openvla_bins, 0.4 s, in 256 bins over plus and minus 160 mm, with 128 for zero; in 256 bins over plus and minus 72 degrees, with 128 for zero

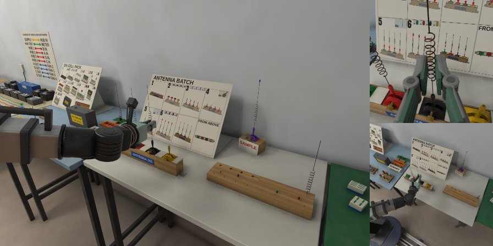R -121 5 754, 32 -21 92, 95 12 -30, 9. Base. Camera 476, -2 -91 -41

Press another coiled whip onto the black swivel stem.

128 135 131 128 128 128 1 128 128 128
